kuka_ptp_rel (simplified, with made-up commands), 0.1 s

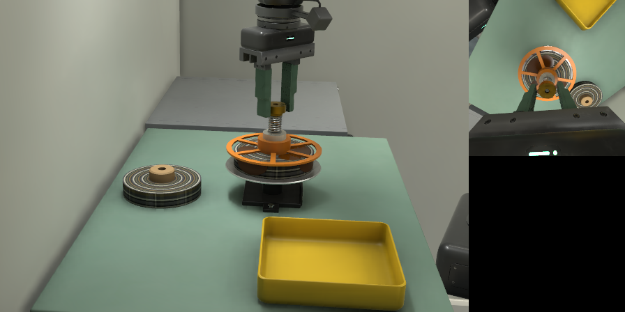R joints -39 19 91 0 71 62, 422 208 149, 0 0 -100, 40 92 0, 39. Torso joints 317. Camera 45 1160 441, 40 -85 -34, -90 -43 2

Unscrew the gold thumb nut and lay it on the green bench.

PTP_REL {A1 0.03, A2 0.02, A3 -0.10, A4 0.03, A5 0.08, A6 12.02}
